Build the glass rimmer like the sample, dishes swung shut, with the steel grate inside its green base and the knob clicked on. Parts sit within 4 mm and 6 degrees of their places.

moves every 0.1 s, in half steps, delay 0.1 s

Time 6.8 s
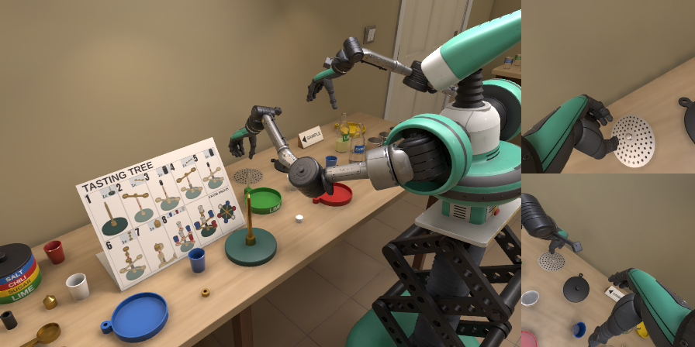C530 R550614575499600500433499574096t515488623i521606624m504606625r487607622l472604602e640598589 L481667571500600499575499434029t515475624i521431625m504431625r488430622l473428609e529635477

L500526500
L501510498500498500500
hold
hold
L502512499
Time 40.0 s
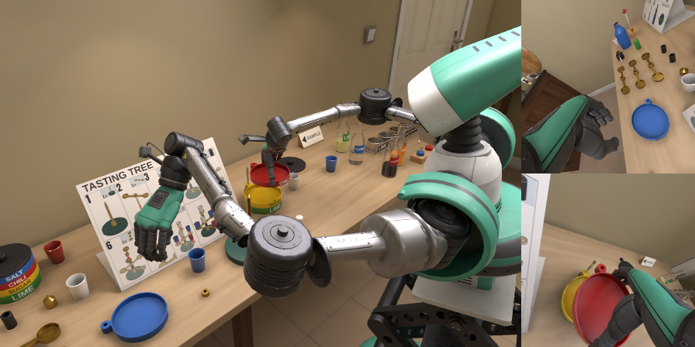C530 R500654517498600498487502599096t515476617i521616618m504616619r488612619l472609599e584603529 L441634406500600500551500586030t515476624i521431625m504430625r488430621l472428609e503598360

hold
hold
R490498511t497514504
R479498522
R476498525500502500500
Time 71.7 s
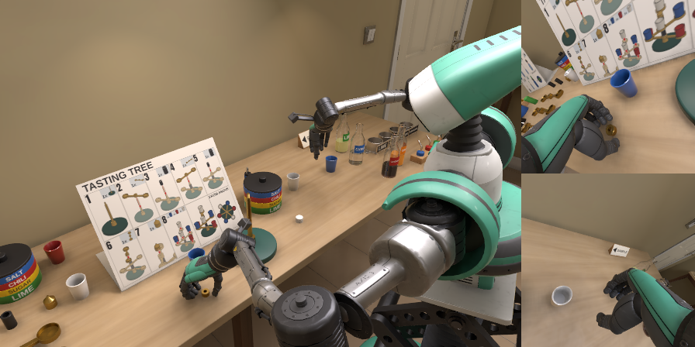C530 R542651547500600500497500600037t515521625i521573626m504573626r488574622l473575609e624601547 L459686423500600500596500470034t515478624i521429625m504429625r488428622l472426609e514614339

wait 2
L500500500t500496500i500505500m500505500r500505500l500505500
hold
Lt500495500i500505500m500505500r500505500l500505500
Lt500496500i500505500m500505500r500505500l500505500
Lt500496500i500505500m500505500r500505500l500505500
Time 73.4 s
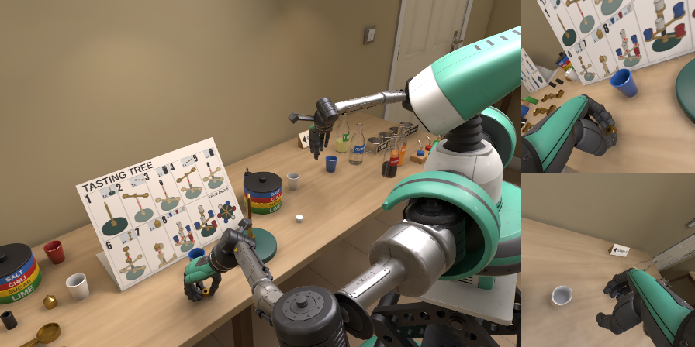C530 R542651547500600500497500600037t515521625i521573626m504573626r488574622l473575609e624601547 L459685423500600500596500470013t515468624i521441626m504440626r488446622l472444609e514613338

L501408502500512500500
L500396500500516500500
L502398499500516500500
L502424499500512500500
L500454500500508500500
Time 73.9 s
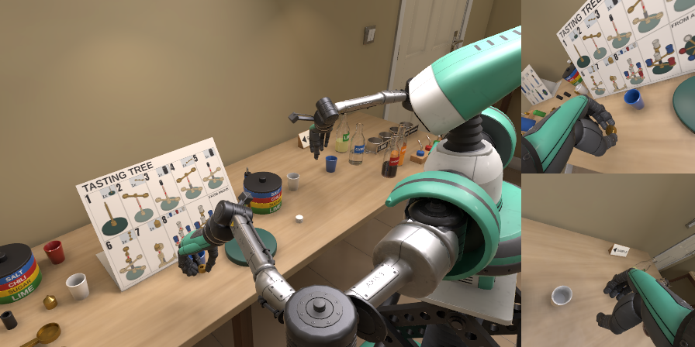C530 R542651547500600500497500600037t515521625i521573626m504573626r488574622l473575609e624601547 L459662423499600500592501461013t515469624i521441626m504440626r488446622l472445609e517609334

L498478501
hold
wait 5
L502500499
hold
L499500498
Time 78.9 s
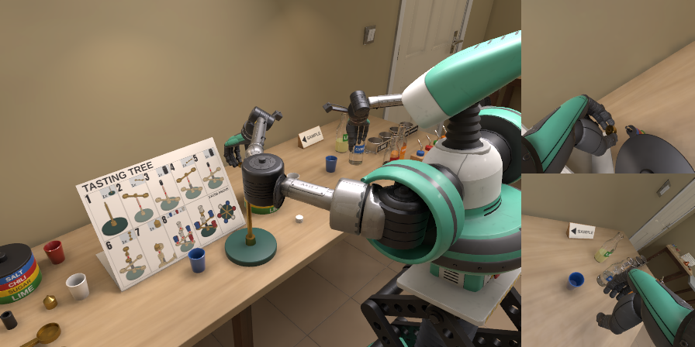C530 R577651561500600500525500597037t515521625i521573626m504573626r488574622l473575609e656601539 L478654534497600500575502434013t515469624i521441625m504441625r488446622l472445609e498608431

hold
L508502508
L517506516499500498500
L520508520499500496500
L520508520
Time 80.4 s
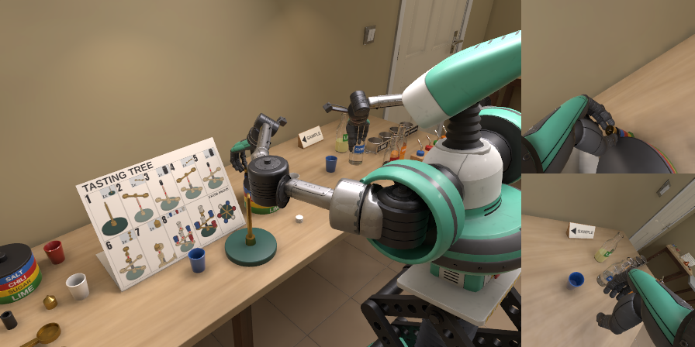C530 R577651561500600500525500597037t515521625i521573626m504573626r488574622l473575609e656601539 L483662538499600500575500434013t515469624i521441625m504441625r488446622l472445609e501612436

hold
hold
Lt500496499i500502499m500502499
Lt500501500i500501500m500501500
Li500499500m500499500r500499500l500499500
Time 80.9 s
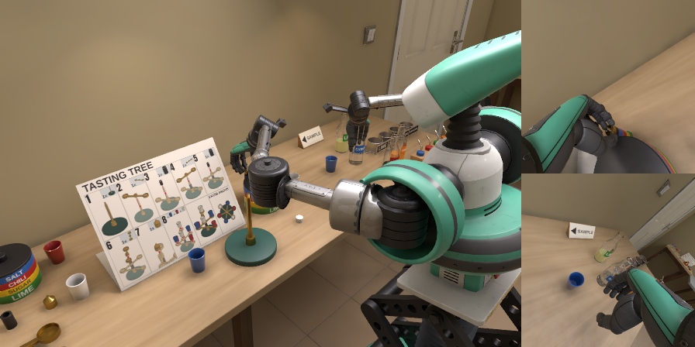C530 R577651561500600500525500597037t515521625i521573626m504573626r488574622l473575609e656601539 L483663539500600500575500434013t515469624i521441625m504440625r488446622l472445609e501613436

L500498500t500502500i500498500m500498500r500498500l500498500
Lt500502500i500497500m500497500r500497500l500497500
Lt500503500i500497500m500497500r500496500l500496500
Lt500507500i500490500m500492500r500492499l500488500
L502494499t500508500i500489500m500490500r500487500l500484500
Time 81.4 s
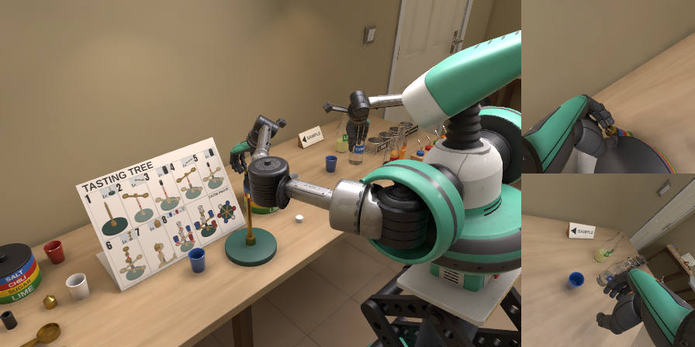C530 R577651561500600500525500597037t515521625i521573626m504573626r488574622l473575609e656601539 L483663539500600500575500434021t515473624i521437625m504437625r488442622l472440609e501613436

L502484499
L501470498t500502500m500496500r500490500l501492500
L505440495
L515416486l500499500e491458490
L537416461
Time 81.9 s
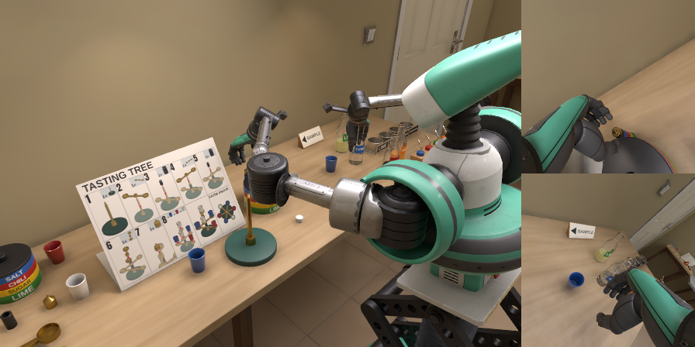C530 R577651562500600500525500597037t515521625i521573626m504573626r488574622l473575609e656601539 L484653538500600500575500434037t515480624i521427625m503427625r488427621l473424610e501610436

L560434437
L575456422
L583478416e476486446
L585494414
L587506413
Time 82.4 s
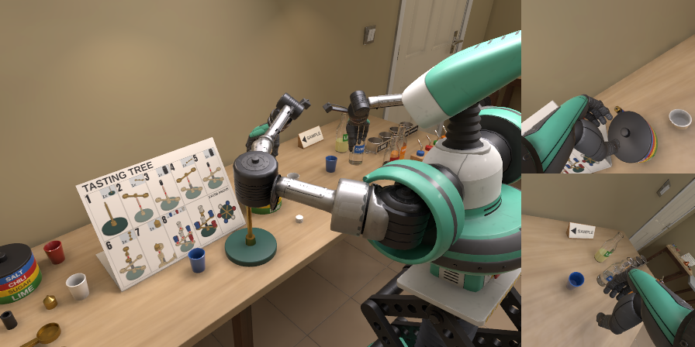C530 R577651561500600500525500597037t515521625i521573626m504573626r488574622l473575609e656601539 L502640520499600501576501435037t515480624i521427625m503427625r488426621l472424610e494603423

L583528416
L577546424e490516471
L562574436e492524477
L547594452e496536486
L530604472e498544494
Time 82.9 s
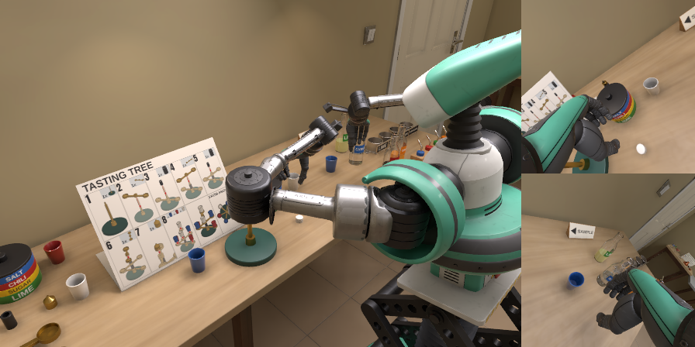C530 R577651561500600500525500597037t515521625i521573626m504573626r488574622l473575609e656601539 L521653500499600501576501435037t515480624i521427625m503427625r488426621l472424610e490606413

L515598486e502540499
L505576495
L502544499
L499520498
L499506498
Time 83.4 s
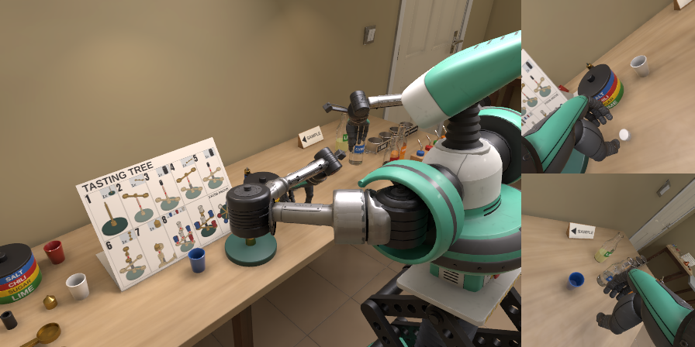C530 R577651561500600500525500597037t515521625i521573626m504573626r488574622l473575609e656601539 L525672497500600500575500434037t515480624i521427625m503427625r488426621l472424610e491615413

hold
hold
L504512501
L507526502
L507544502
L507554502
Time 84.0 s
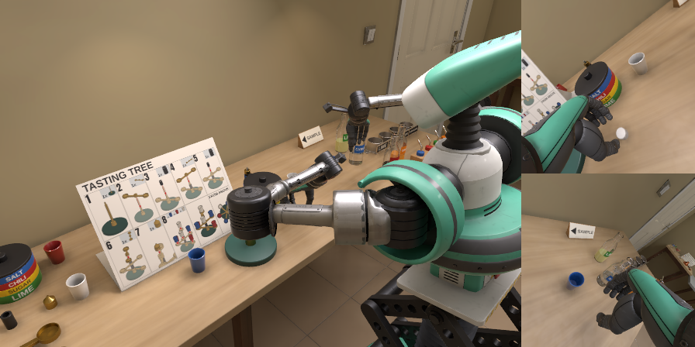C530 R577651561500600500525500597037t515521625i521573626m504573626r488574622l473575609e656601539 L525675497500600500576500434037t515480624i521427625m503427625r488426621l472424610e491617413

L504544501
L500528500500498500500e503506505
L499514498
hold
hold
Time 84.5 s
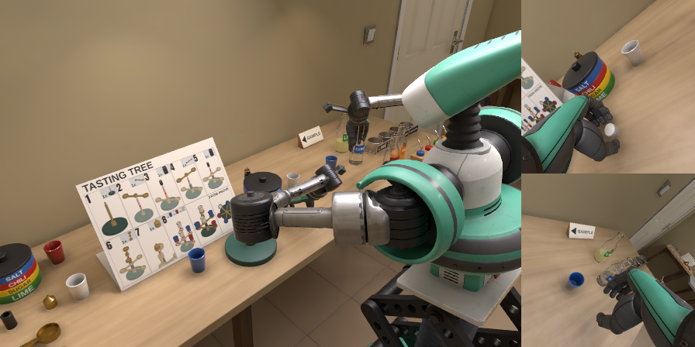C530 R577651561500600500525500597037t515521625i521573626m504573626r488574622l473575609e656601539 L526685497500600500576500435037t515480624i521427625m503427625r488426621l472424610e492621415

L500498500
hold
hold
L500498500
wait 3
Lt500495500i500505500m501504500r500504500l500504500
L500500500
Lt500495500i500505500m500504500r500504500l500504500
Lt500496500i500505500m500504500r500504500l500505500
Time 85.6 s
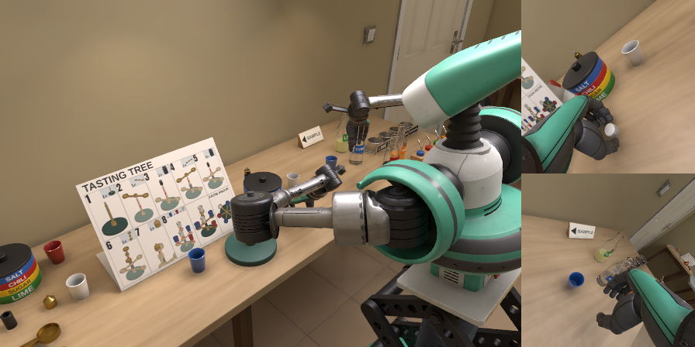C530 R577651561500600500525500597037t515521625i521573626m504573626r488574622l473575609e656601539 L526685497500600500576500435030t515476624i521431625m504430625r488429621l472427610e492621415

Lt500496500i500505500m500504500r500504500l500505500
Lt500496500i500505500m500504500r500504500l500506500
Lt500496500i500506500m500504500r500504500l500506500
Lt500501500i500501500m500504501r500504500l500506500
Lm500504500r500504500l500506500
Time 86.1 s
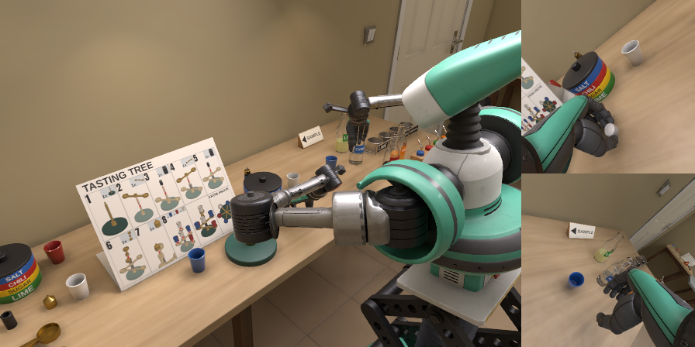C530 R577651561500600500525500597037t515521625i521573626m504573626r488574622l473575609e656601539 L526685497500600500576500435020t515472625i522437626m504436625r488435621l472436610e492621415

Lt501495499i499504499m500500499r500507500
Lt501488497i499507498m500500499
Lt501486497i499508498
L500488500t501488497m500502499
L502474499m500503499
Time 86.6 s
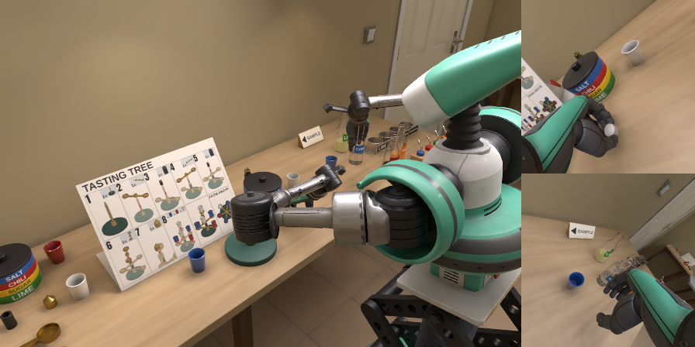C530 R577651561500600500525500597037t515521625i521573626m504573626r488574622l473575609e656601539 L526685497500600500576500435019t515471624i521438626m504437625r488443621l472442610e492621415

L502456499
L500444500t501490498
L500452500
L500468500
L500484500t501489497i500509497
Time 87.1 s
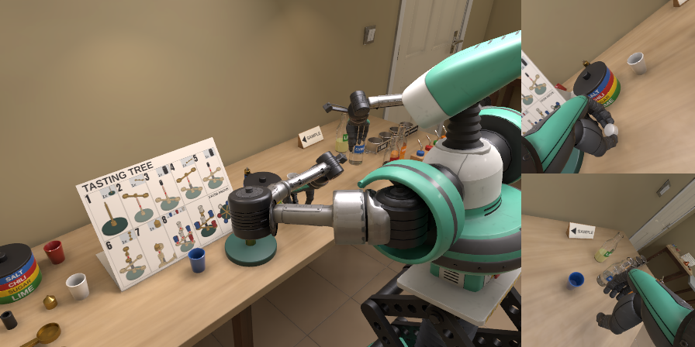C530 R577651561500600500525500597037t515521625i521573626m504573626r488574622l473575609e656601539 L526674497500600500576500435018t515471625i521438626m504437625r488444621l472442610e491617414

Lt501488497
hold
hold
Lt502488497i499508498
L500498500
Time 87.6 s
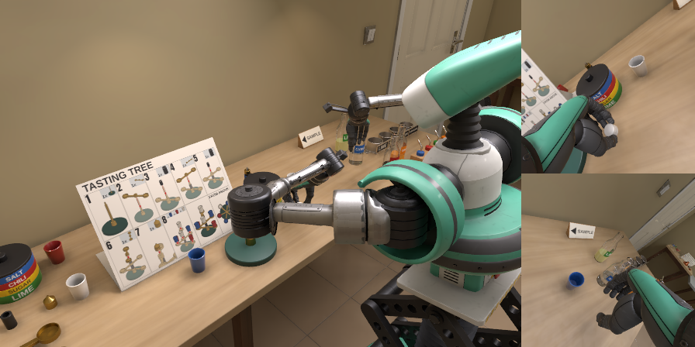C530 R577651561500600500525500597037t515521625i521573626m504573626r488574622l473575609e656601539 L526673497500600500576500435018t514471625i522438626m504437625r488444621l472442610e491617414

L500486500
L498470501t502487496i499509497e498480501
L491446506m500504499
L481424515
L463418531
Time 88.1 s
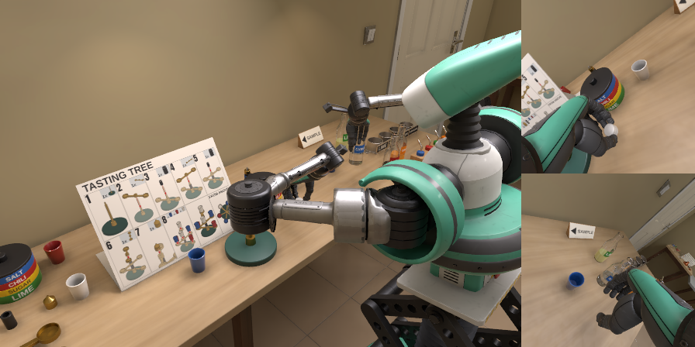C530 R577651561500600500525500597037t515521625i521573626m504573626r488574622l473575609e656601539 L525666498500600500576500435018t514470624i521438626m504437625r488444621l472442610e491613414

L443424544t503486496i500510497
L428444556e503472510
L417464563e504480514
L414480566e508492523
L413494568501502502500e510500530
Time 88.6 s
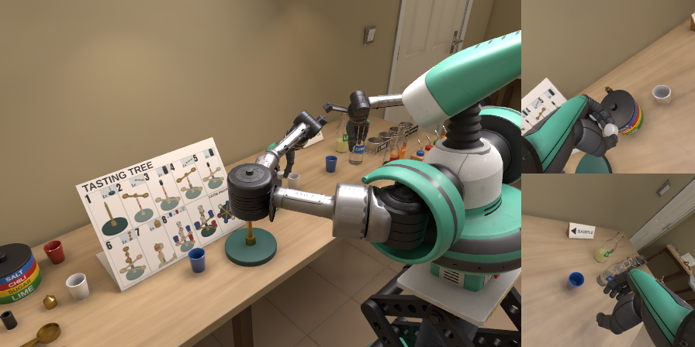C530 R577651561500600500525500597037t515521625i521573626m504573626r488574622l473575609e656601539 L509649511500600499576499435018t515470624i522438626m504437625r488444621l472442610e491606417

L411500569e514500536
L412506567e517504541
L419510563e522506544
L429518554e522510546
L451520536e516510531
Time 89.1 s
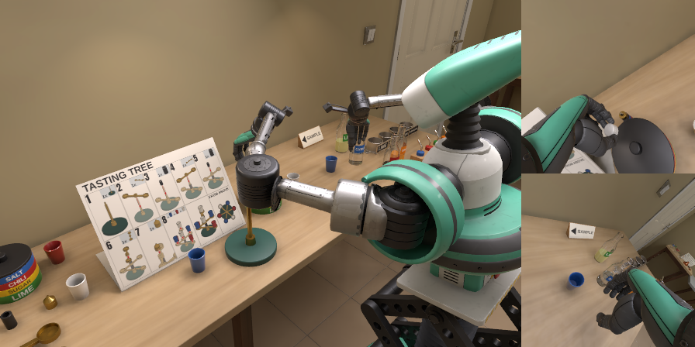C530 R577651561500600500525500597037t515521625i521573626m504573626r488574622l473575609e656601539 L485649529500600498575499434018t515470624i522438626m504437625r488444621l472442610e496606427

L476524519
L492514508
hold
hold
hold
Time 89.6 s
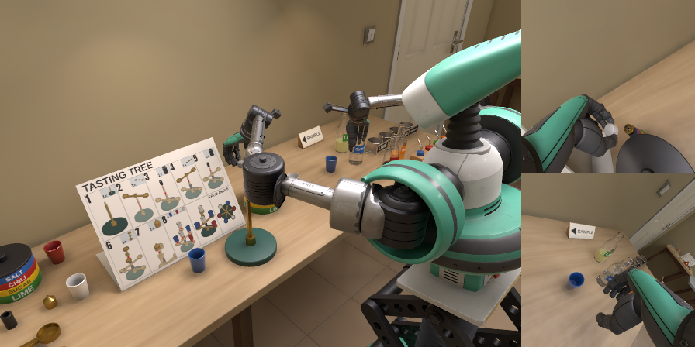C530 R577651561500600500525500597037t515521625i521573626m504573626r488574622l473575609e656601539 L478653534500600499575500434018t515470624i522438626m504437625r488444621l472442610e498608432

hold
hold
L508502506
L516506514
L521510517
L519510518
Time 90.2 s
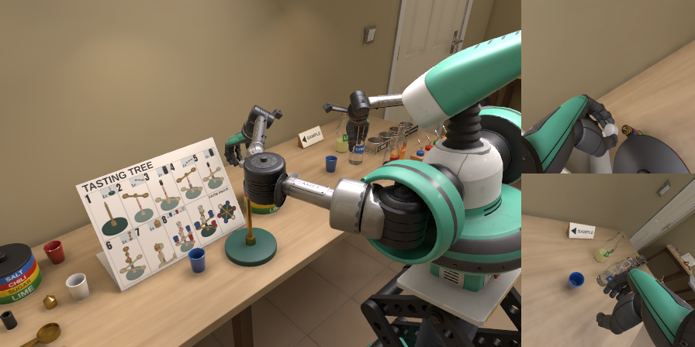C530 R577651561500600500525500597037t515521625i521573626m504573626r488574622l473575609e656601539 L480654535500600499575500434018t515470624i522438626m504437625r488444621l472442610e499608433

L513506511
L507502504
L502504501
L502508499499500498500
L500512500
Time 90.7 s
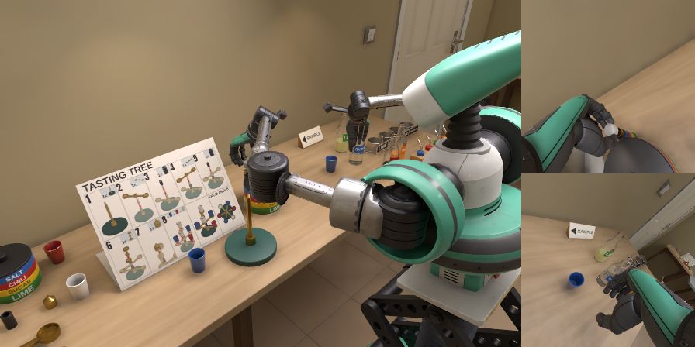C530 R577651561500600500525500597037t515521625i521573626m504573626r488574622l473575609e656601539 L483656538500600499575500434018t515470624i522438626m504437625r488444621l472442610e501609436

L500512500
hold
L502502499
Lt501486496m501504498
hold
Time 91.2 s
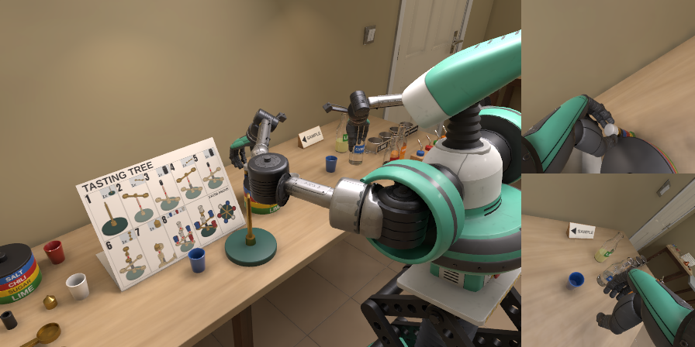C530 R577651561500600500525500597037t515521625i521573626m504573626r488574622l473575609e656601539 L483658538500600499575499434018t515470624i522438626m504437625r488444621l472442610e501610436

Lt502482495i499512496m501505498
L500504500t504471489i498518493m500509496
L500510500t505465484i498522491m500511495
L500514500t505465484
L499516498t505465484i499524490m501512495r500501500l501501500
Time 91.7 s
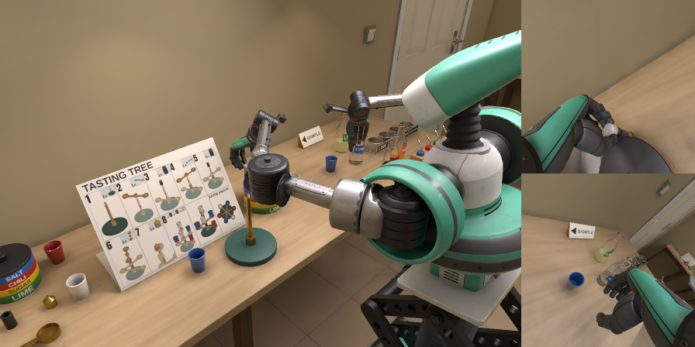C530 R577651561500600500525500597037t515521625i521573626m504573626r488574622l473575609e656601539 L483659538500600499575499434016t514469624i520438626m504437625r488444621l472442610e501611436

L498522499
L498526499
L497528497t502466485m501510496
L497530497
Lt502465483i504522491m501509497
